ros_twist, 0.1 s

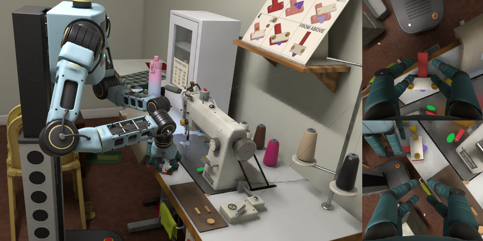R 341 -203 96, 15 39 -91, 93 -36 0, 17, tips 19 -16 131, 19 17 131, -19 16 131, -19 -16 131. L 320 -49 39, 0 0 -100, 30 95 0, 34, tips 19 25 131, 19 -25 131, -19 -26 131, -19 25 131. Base. Camera 178 -1288 738, 17 90 -39, 99 -15 8

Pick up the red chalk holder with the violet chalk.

right_twist: {linear: {x: 0.000, y: 0.000, z: 0.000}, angular: {x: 0.00, y: 0.00, z: 0.00}}
right_gripper: {position: 0.017}
right_thumb: {thumb_x: 0.000, thumb_y: 0.000, thumb_z: 0.000}
right_index: {index_x: 0.000, index_y: 0.000, index_z: 0.000}
right_middle: {middle_x: 0.000, middle_y: 0.000, middle_z: 0.000}
right_ring: {ring_x: 0.000, ring_y: 0.000, ring_z: 0.000}
left_twist: {linear: {x: 0.003, y: 0.003, z: -0.055}, angular: {x: 0.00, y: 0.00, z: 0.00}}
left_gripper: {position: 0.035}
left_thumb: {thumb_x: 0.000, thumb_y: 0.000, thumb_z: 0.000}
left_index: {index_x: 0.000, index_y: 0.000, index_z: 0.000}
left_middle: {middle_x: 0.000, middle_y: 0.000, middle_z: 0.000}
left_ring: {ring_x: 0.000, ring_y: 0.000, ring_z: 0.000}
cmd_vel: {linear: {x: 0.000, y: 0.000}, angular: {z: 0.00}}
